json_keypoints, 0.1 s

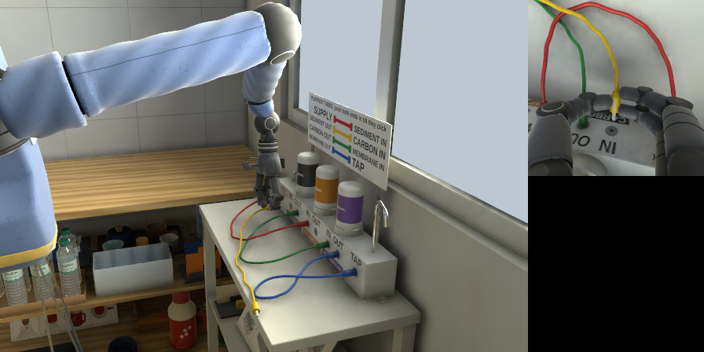R 787 15 50, -3 -15 -99, 13 98 -15, 7, tips 0 -16 158, 15 13 160, -15 14 160. Base. Camera 111 -1188 641, 45 83 -33, 88 -48 0
{"arm": {"points": [790.3, 33.2, 168.9, 784.8, 2.1, 52.4, 788.3, 28.4, 48.3], "thumb": [0.0, -16.0, 158.3], "index": [15.2, 12.9, 160.3], "middle": [-15.2, 13.8, 160.1]}, "base": [0.0, 0.0, 0.000]}

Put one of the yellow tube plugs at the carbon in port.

{"arm": {"points": [792.3, 32.8, 167.4, 787.6, 5.0, 50.3, 790.1, 24.6, 47.3], "thumb": [0.0, -5.5, 152.5], "index": [15.2, 3.7, 154.8], "middle": [-15.2, 3.7, 154.9]}}
